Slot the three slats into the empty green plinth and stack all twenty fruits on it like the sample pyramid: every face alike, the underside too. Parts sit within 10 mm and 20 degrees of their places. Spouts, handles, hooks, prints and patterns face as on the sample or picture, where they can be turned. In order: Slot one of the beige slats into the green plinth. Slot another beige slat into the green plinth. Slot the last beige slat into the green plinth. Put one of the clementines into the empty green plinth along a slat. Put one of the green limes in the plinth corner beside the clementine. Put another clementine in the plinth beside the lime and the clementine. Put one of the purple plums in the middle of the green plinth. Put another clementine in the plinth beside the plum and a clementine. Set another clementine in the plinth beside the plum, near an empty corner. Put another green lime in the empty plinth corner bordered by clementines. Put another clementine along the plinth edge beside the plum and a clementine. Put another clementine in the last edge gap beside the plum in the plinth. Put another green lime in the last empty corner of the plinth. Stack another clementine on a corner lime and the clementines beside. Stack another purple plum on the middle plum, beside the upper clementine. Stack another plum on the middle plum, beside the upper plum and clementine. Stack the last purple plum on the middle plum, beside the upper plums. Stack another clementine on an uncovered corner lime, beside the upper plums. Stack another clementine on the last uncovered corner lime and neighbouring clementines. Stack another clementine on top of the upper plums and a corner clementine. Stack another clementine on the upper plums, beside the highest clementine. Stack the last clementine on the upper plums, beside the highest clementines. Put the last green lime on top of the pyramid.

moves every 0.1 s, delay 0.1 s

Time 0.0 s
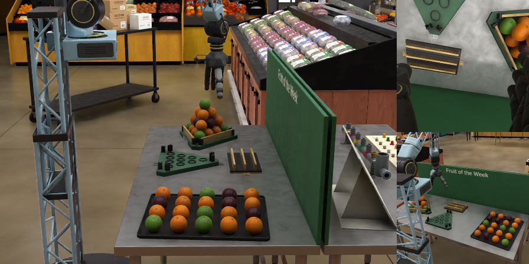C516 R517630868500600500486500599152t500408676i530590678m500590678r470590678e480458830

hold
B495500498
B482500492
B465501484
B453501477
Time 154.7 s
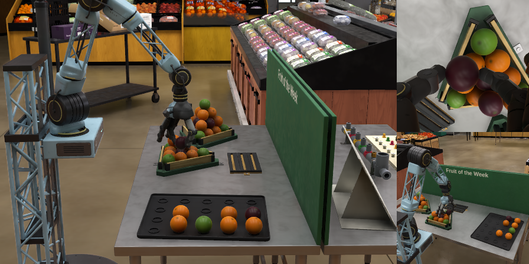C516 R476674822500600499423501564048t500462676i530598675m500534678r470607671e397520806

R482504540
R486510532
R492516519
R497520508
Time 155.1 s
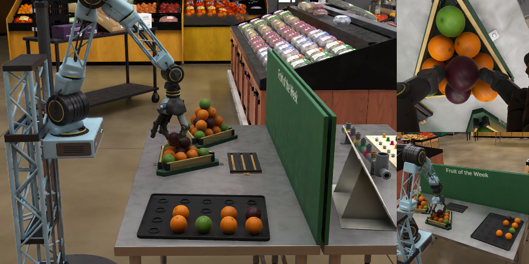C516 R469676838500600500422500562048t500462676i530598675m500534678r470607671e398520810

R499517501
R500511500
R500504500
hold
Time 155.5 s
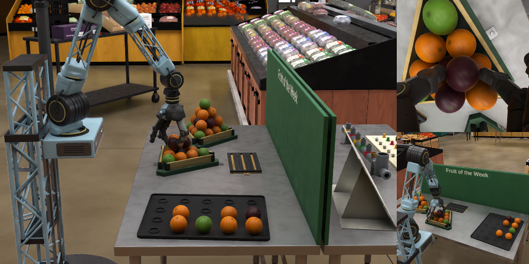C516 R469682839500600500422500562048t500462676i530598675m500534678r470607671e403522808

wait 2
Rt500504499m500494498
R500499500t500501500m500498500
Rt500499500m500501500
R500498500
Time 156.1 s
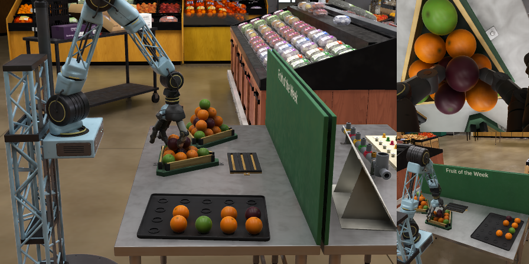C516 R469682839500600500422500562050t500462676i530598675m500535678r470607671e403522808

R500495500t500499500m500501500
R500490499t500499500
R502481496t500497500m500503500
R505475491t500492500i500509495m500508500r500506496
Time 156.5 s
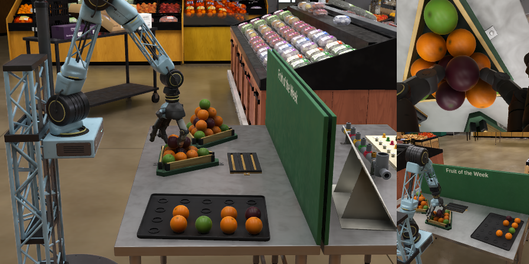C516 R469679838500600500422500562053t500460676i530598675m500536678r470607671e401521809

R512476477500502500500t500492500i500515491m500509500r500507495
R519483463500503500500t500495500i500516490m500506500r500513490
R525492452501506500500i500514490
R526498449501510500500i500512491r500509493
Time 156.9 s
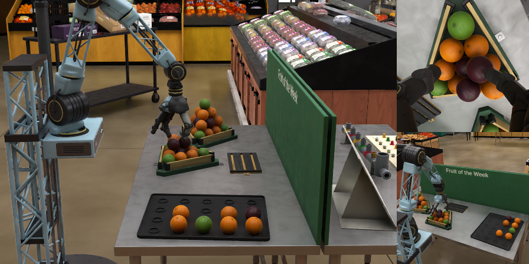C516 R476670825500600501425500566067t500454676i530614665m500544678r470617664e395520806

R526503447501514499500i500509492r500508493
R527504447501516498500i500506495r500505496
R527505447501517497500i500503497r500504497
R527505447501517497500i500502498
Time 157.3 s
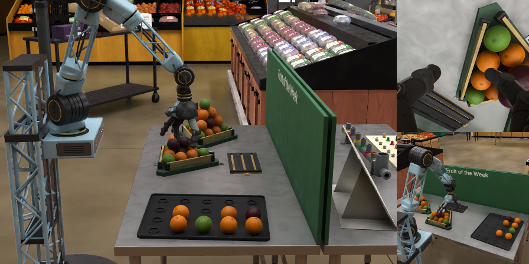C516 R486672804502600503440499580067t500454676i530624658m500544678r470624658e400523797

R526505447500517497500
R526505447500518497500
R526505448500518497500
R527505448500517497500
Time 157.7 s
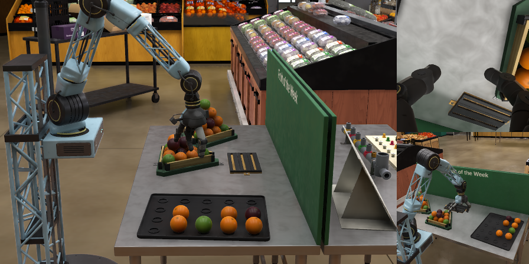C516 R496674782506600503461499592067t500454676i530624657m500544678r470624657e406528788

R527505447500517497500
R527505447500517497500
R526505448500517497500
R526505448500517497500
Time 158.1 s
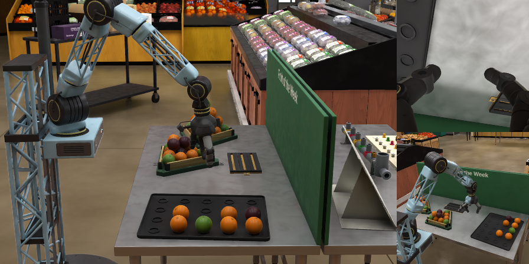C516 R507676761510599502484499599067t500454676i530624657m500544678r470624657e412534779

R526505448500518497500
R527505448499518497500
R527505449499517497500
R527505449499517496500
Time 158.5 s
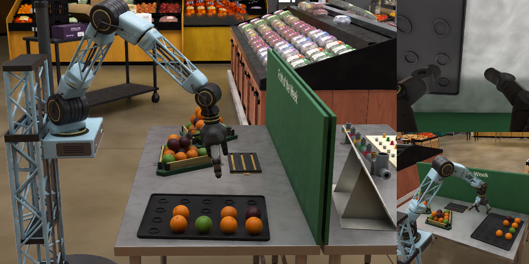C516 R517678739513599500509499600067t500454676i530624657m500544678r470624657e419542771

R526504448498517496500
R527504448498517497500
R527505449498517497500
R527506449499516497500
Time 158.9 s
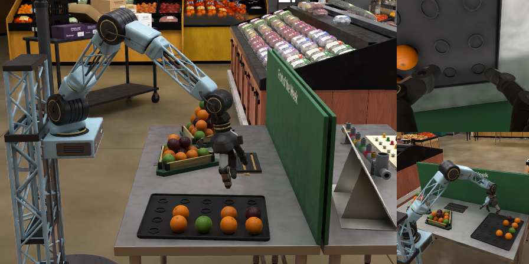C516 R528680718516599495533500594067t500454676i530624657m500544678r470624657e427552764

R526505451498514497500
R525504453498511498500
R522505459498507498500
R519505464499503499500
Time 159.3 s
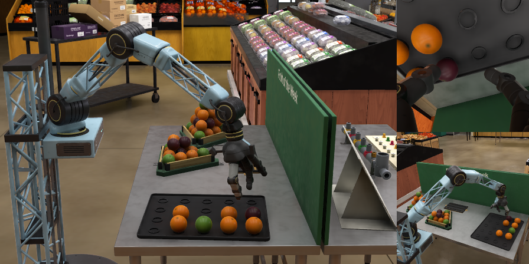C516 R537683699517598491547500588067t500454676i530624657m500544678r470624657e435564758

R515505472499501499500
R511505479
R506506488
R503506495
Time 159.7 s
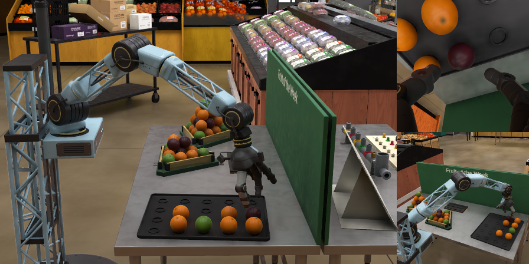C516 R541685689517598490548500588067t500454676i530624657m500544678r470624657e439572753

R501504499
hold
hold
hold
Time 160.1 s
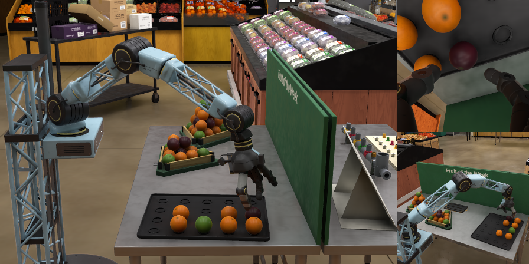C516 R542686689518598490548500588067t500454676i530624657m500544678r470624657e439573753

hold
R500513500t500503500m500496500
R500526500t500505500m500495500
R500532500m500495500
R501524500t500505500m500495500
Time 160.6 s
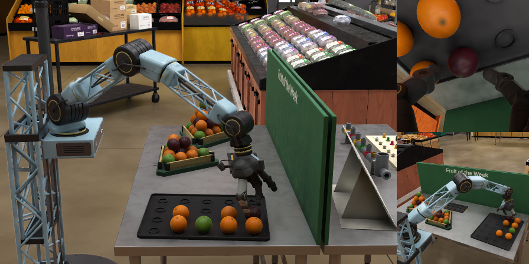C516 R542694689517598490548500588060t500457676i530625657m500540678r470624657e441576751

R500515501t500505500m500494500
R500508500t500505500m500494500
R499503500t500505500m500494500
Rt500502500i500500501m500496499
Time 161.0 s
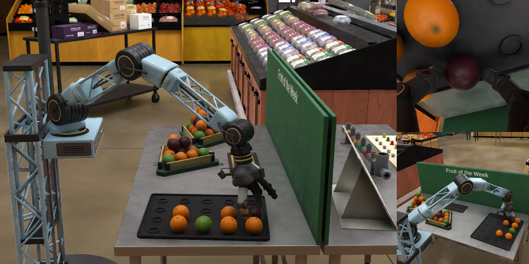C516 R542698689518598490548500588053t500461676i530625657m500537679r470624657e442578751

Rt500504499i500495504m500491498r500495504
Rt500505499i500493506m500490498r500493506
R500501500t500506499i500490509m500489498r500492506
R500500500t500506499i500493506m500490498r500492506
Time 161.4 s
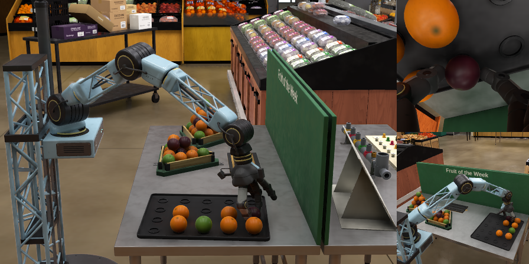C516 R542698689518598490548500588050t500462676i530615665m500535678r470618662e442578751

R500496500i500494504r500492506
R499491500r500492505
R498481504i500497502r500492505
R496474510r500492505
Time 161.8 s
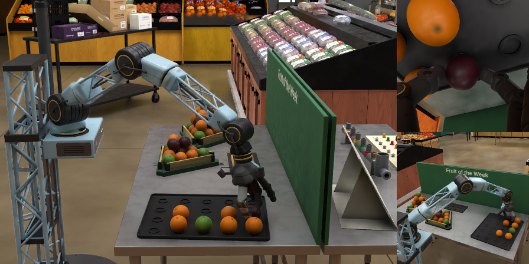C516 R541695689518598490548500588049t500462676i530606672m500534678r470609669e441576752

R490472523r500492505
R484477536501501501500i500503498r500492505
R479482546501503502500m500492498r500491504
R478487551501504502500
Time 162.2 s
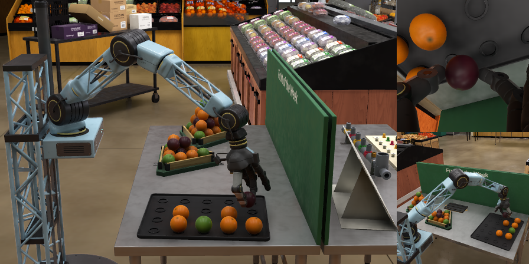C516 R536686702517598490550500587048t500462676i530606672m500534678r470599674e436563760

R477492553501505502500
R477494553502505503500
R477494553502505503500
R477494553502506503500
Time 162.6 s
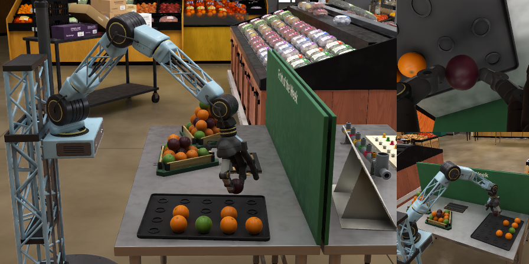C516 R528683721514598490555501584048t500462676i530606672m500533678r470595676e432552769

R476494553502506503500
R477494553503506503500
R477494552503506503500
R477494552503506503500
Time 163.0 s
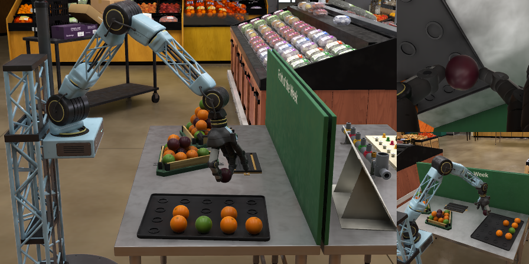C516 R518681745510599492562500578048t500462676i530606672m500533678r470595676e426540785

R477494553502505503500
R477494553502505503500
R477494553502506503500
R477494553503506503500
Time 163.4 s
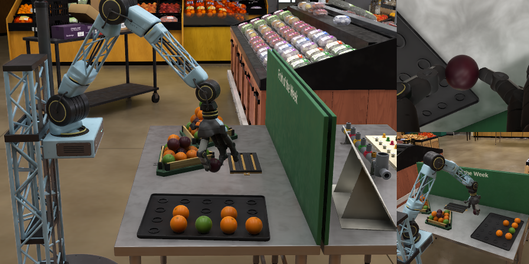C516 R509678766506600493568501573048t500462676i530606672m500533678r470595676e421533796

R477495553503506503500
R477495552503506502500
R477494552502505502500
R477494552503505503500
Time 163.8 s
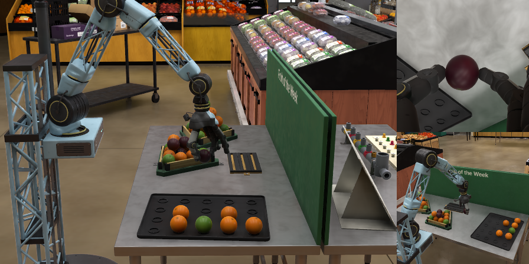C516 R500676787504600496574500567048t500462676i530606672m500533678r470595676e414527806

R477495553503506503500
R477495553503506502500
R476495553502505502500
R476495551502504502500
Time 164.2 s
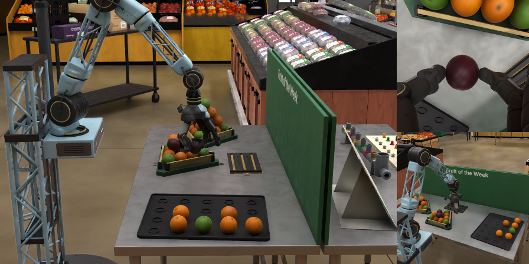C516 R491674809501600498579500561048t500462676i530606672m500533678r470595676e408523814

R478497548
R480500545502501501500
R483505538
R487512528
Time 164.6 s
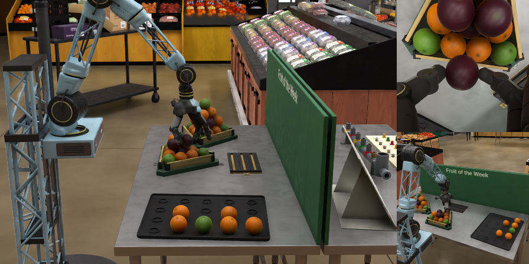C516 R483674827500600500581500559048t500462676i530606672m500533678r470595676e403521820

R493517516
R497519507
R500516501
R500510499
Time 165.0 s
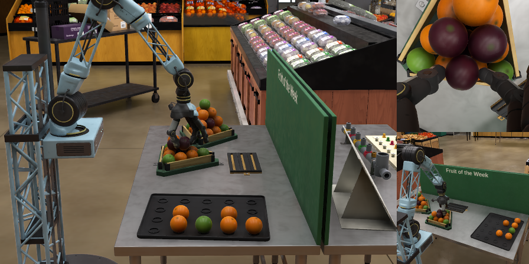C516 R481681831499600500580501559048t500462676i530606672m500533678r470595676e407523821

R500504500
hold
hold
hold
Rt500503499i500501499m500496499
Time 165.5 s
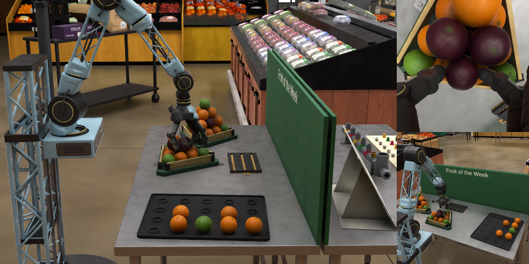C516 R481682832499600500580500559048t500462676i530606672m500533678r470595676e408523821

R500498500t500499500i500501500m500499500
Ri500501500m500501500
Rt500499500
R500496500t500499500m500501500
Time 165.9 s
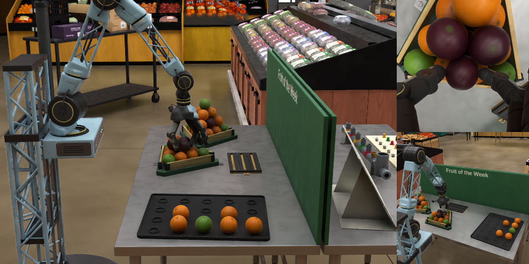C516 R481682832499600500580500559051t500460676i530606671m500535678r470595676e408523821

R500491499t500499500i500501499m500501500r500502499
R500484495t500495500i500503498m500506500r500504498
R500480488t500491500i500511492m500510500r500516492
R501482474t500493500i500511493m500508500r500520489
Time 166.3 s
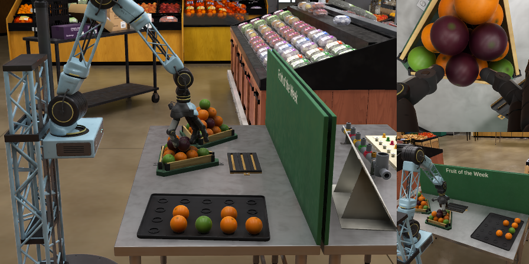C516 R481676830500600500580500559060t500457676i530606671m500540678r470601673e403521821

R501489460t500496500i500515488r500516490
R501496449500499500500t500499500i500511492m500501500r500514490
R501500444499497500500i500510492r500510492
R501502442499496500500i500506495
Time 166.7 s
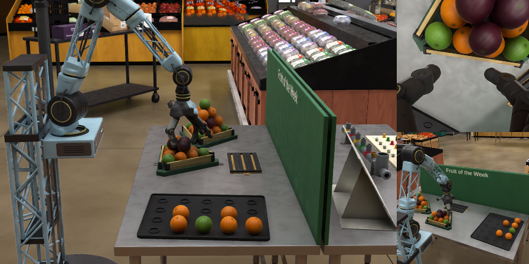C516 R481674811500600500579500561068t500453676i530621660m500544678r470622660e401521816

R502504442499495500500
R502504442500495500500r500503497
R501505442500495500500i500501499
R501504442499495500500
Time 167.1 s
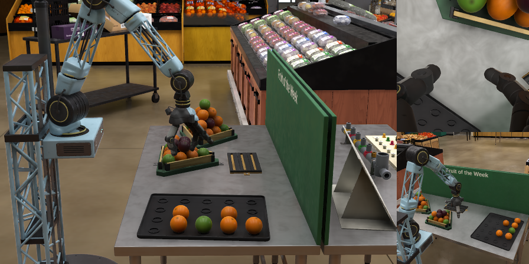C516 R481675788500600501575500566068t500453676i530624658m500544678r470622660e403522807

R500505442499495500500r500504496
R501505443499495500500
R501505442499495500500
R501504442499495500500
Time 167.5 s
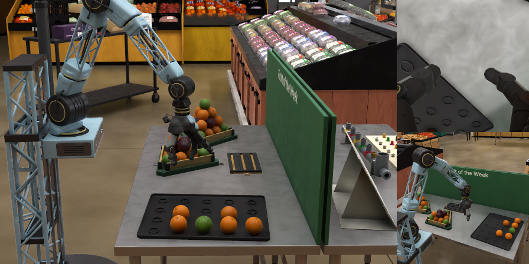C516 R481677765499600501570500572068t500453676i530624657m500544678r470622659e407526797

R501504442499495500500r500503497
R501504443499495500500e506511469
R501505443499495500500
R501505443500495499500r500505496
